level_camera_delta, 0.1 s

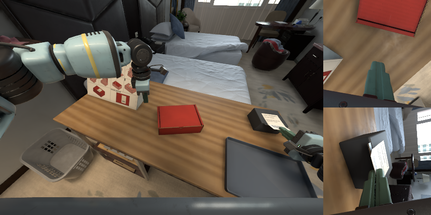R 556 435 260, 18 36 92, 6 -93 35, 0. L -74 343 368, 0 100 -1, 8 -1 -100, 0. Base. Head 0 47. Camera 527, 0 73 68, 100 0 0

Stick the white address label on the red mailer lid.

R488478440500500500499 L499499498500500500500 B500500500
